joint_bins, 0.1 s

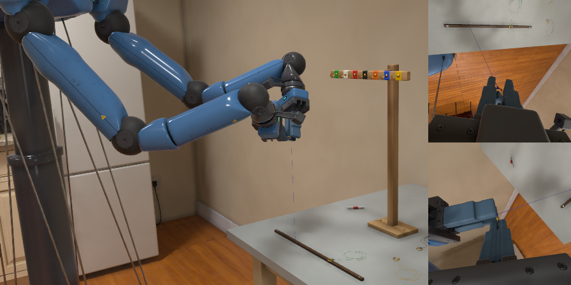R joints -9 31 79 50 -85 -157, 644 43 307, 18 80 -57, -2 -57 -82, 1. L joints -3 44 67 33 -105 50, 672 65 306, 3 -54 -84, 58 -68 45, 15. Torso joints 786. Base. Camera 817 -1246 559, -27 94 -20, 96 26 -7

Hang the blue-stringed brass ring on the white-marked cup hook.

128 128 128 128 128 128 8 128 128 128 128 128 128 93 128 128 128 128
